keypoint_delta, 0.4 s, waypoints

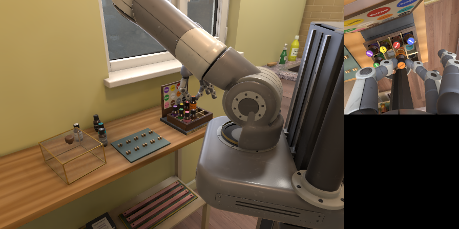R 98 409 992, 5 100 1, 93 -5 36, 15, tips 0 -21 175, 30 95 176, 0 17 177, -30 95 176. Base. Camera 543, 0 45 89, 100 1 0

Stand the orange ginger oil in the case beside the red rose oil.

R501534500513499505486501494t500517493i500500500m500474488r500500500 B500500500
